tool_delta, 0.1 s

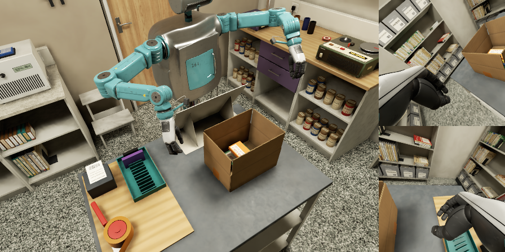R -90 713 633, 31 94 13, -21 20 -96, 26, tips 15 26 124, 21 67 125, 4 67 126. L 455 639 984, 2 100 -9, -26 9 96, 6, tips 15 -36 124, 21 -57 125, 4 -57 125. Base. Camera 972, -5 69 72, 100 7 0

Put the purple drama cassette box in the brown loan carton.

R446518499498489477501t500500499i500500500m500500500 L500500500500500500500t500500500i500500500m500500500 B500500500
